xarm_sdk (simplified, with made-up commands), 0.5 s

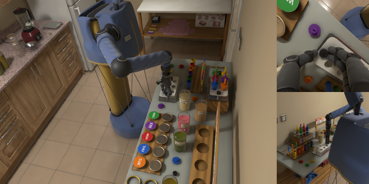R 583 -214 90, -1 0 -100, -75 66 0, 30, tips 0 -27 176, 15 25 178, -15 25 178. Base. Camera 1220 -1433 1397, -44 59 -68, 85 51 -11
arm.set_servo_cartesian([582.5, -214.2, 89.5, 179.8, -0.3, -131.2])
arm.set_gripper_position(165)
arm.move_thumb(0.0, -26.8, 176.4)
arm.move_index(15.2, 25.1, 178.1)
arm.move_middle(-15.2, 25.4, 178.1)
base.move(0.0, 0.0, 0.0)

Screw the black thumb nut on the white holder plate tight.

arm.set_servo_cartesian([583.8, -211.6, 90.5, 179.6, -0.2, -76.8])
arm.move_thumb(0.0, -26.9, 176.4)
arm.move_index(15.2, 25.0, 178.0)
arm.move_middle(-15.2, 25.5, 178.1)
